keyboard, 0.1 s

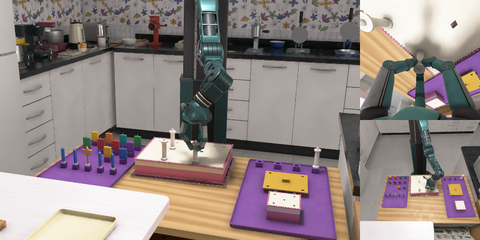R 59 526 1411, -3 100 -1, 100 3 3, 9, tips 0 -14 150, 10 6 150, -10 6 150. Base. Camera 653, 0 29 96, 100 -1 0

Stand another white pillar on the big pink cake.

> f3 z14
